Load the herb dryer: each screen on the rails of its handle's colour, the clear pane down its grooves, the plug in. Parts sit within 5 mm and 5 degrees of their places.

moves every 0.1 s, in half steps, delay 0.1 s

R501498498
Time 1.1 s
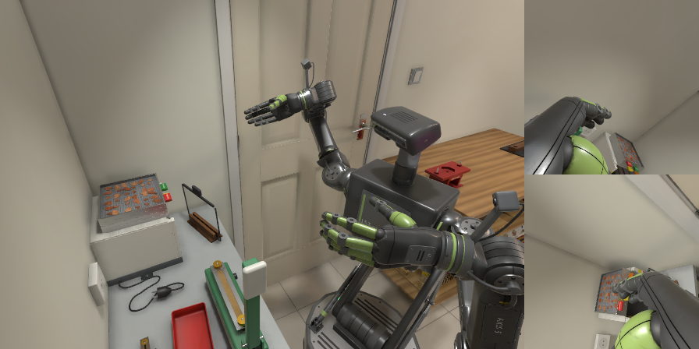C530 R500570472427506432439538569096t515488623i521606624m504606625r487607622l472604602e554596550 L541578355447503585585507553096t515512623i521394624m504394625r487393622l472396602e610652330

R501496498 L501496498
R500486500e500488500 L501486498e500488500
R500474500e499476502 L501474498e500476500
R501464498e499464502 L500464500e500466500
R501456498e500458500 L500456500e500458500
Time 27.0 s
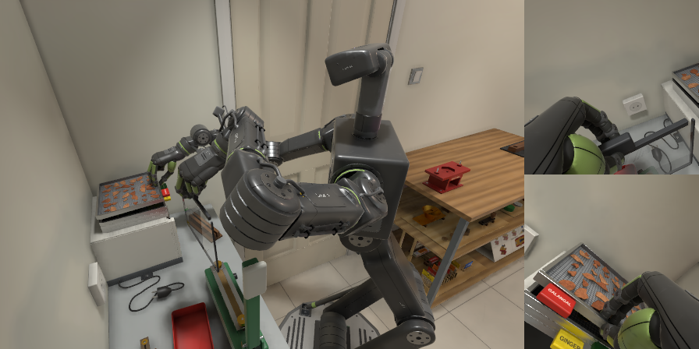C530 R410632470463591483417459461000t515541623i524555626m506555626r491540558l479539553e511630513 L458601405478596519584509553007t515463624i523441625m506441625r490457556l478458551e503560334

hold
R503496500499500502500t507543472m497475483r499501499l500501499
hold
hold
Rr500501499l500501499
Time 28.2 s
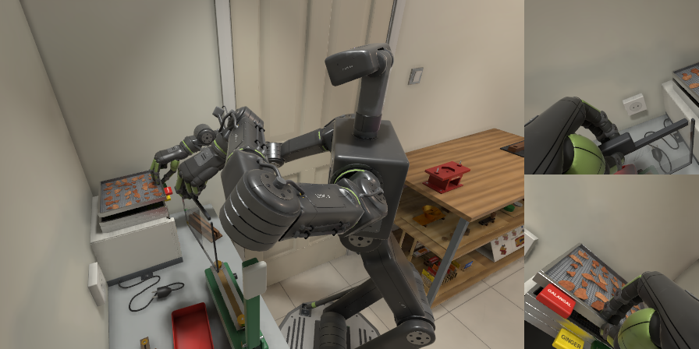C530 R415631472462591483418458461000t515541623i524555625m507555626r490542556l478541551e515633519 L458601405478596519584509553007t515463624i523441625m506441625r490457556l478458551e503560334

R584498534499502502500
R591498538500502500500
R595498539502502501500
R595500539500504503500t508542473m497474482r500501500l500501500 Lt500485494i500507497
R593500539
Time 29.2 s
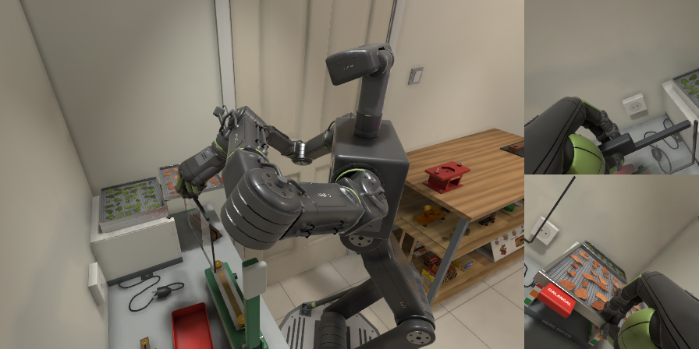C530 R463632491457589486418455466000t515541623i524555625m507555626r490543556l478542551e554645546 L458601405478596519584509553007t514463623i524441624m506441625r490457556l478458551e503560334

R543572511500506500500
R518588500499506502500
R506596492499506502500
R502594491500506500500
R499586492500506500500
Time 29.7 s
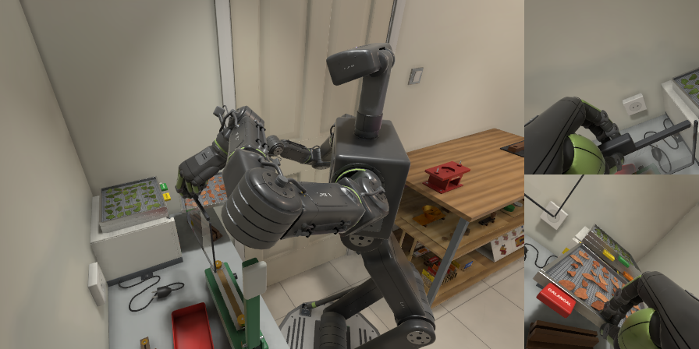C530 R470655492457589489416455470000t516541623i524555625m507555626r490543556l478542551e571654542 L458601406478596519584509553007t514463623i524441624m506441625r490457556l478458551e503560334

R497570492
R489544488500504503500
R483520489
R488506492 Lt502484494
R497498497500500500500t507541474i494473485m497474481
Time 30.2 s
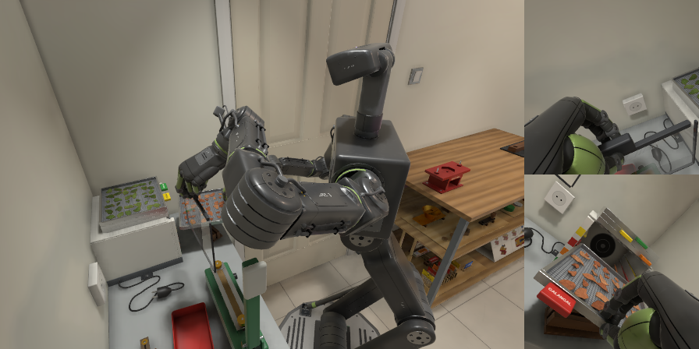C530 R467669490456589490415455473000t516541623i523555625m507555626r490543556l478542551e573659536 L458601405478596519584509553007t514463623i524441624m506441625r490457556l478458551e502560334

hold
hold
R496496505500500503500
R489496507
R486496501
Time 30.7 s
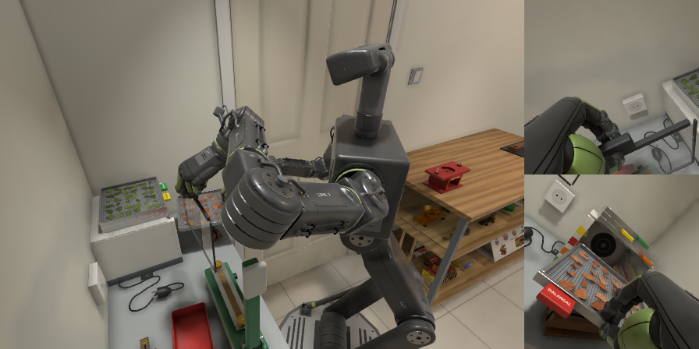C530 R466669490456589491415455473000t516541623i524555625m507555626r490543556l478542551e571659536 L458601405478596519584509553007t515463623i524441624m506441625r490457556l478458551e503560334

R484496494
R487496491500496503500
R487496491500490503500
R487498494500488500500
R485496495499488502500
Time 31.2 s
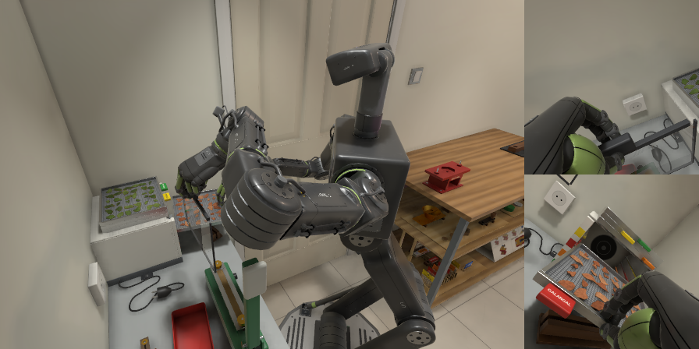C530 R461669489456589489416455468000t516541623i524555625m507555626r490543556l478542551e566657537 L458601405478596519584509553007t515463623i524441624m506441625r490457556l478458551e503560334

R484498494499492502500
R478496492499494502500
R468496491
R458496493500496503500
R448496490502494501500
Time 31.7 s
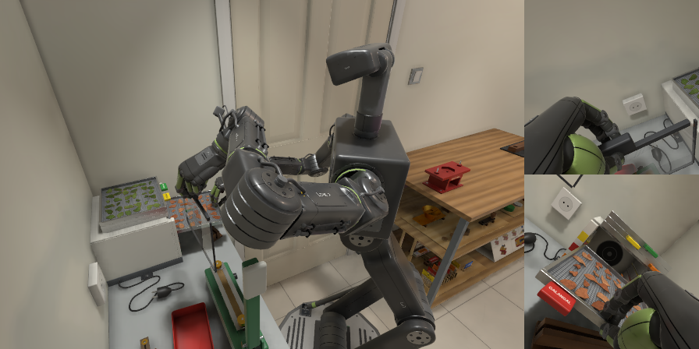C530 R454669487457589486418455464000t516540623i524555626m507554625r490543556l478542551e558655536 L458601406478596519584509553007t515463623i524441624m506441625r490457556l478458551e503560334

R439494488500494500500
R433496483499496502500
R430496477
R431496473500500503500
R434494473t506541475m497473480
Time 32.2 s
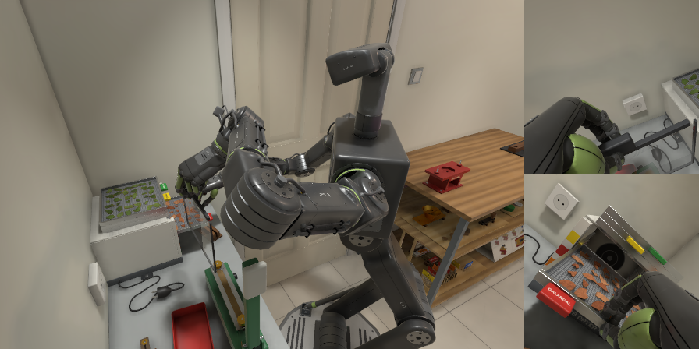C530 R436669482458589484420455461000t516540623i524555625m507555626r490543556l478542551e541652529 L458601405478596519584509553007t515463623i524441624m506441625r490457556l478458551e503560334

R443496475
R453498478
R463500482
R470500485
R479500490
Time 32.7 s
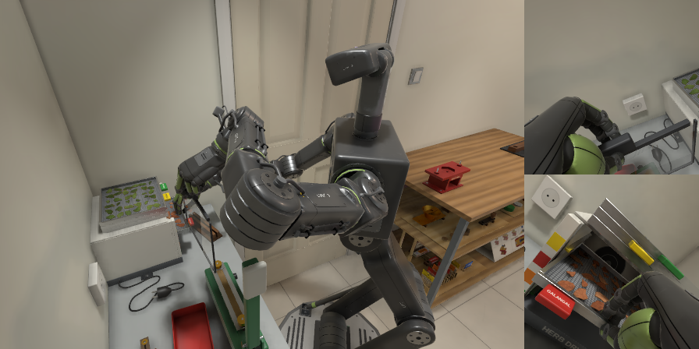C530 R422670476458589484420455460000t515540623i524555625m506555626r490543556l478542551e530649521 L458601405478596519584509553007t515463623i524441624m506441625r490457556l478458551e503560334

R487502494t505533483i495479489m498479486
Rt501512496i498493497m499492496 Lt503484494m499509496
R500498500t500499500i500501500m500501500
R503496500500500500500t500497500i500503500m500503500
Rt500495500i500505500m500504500
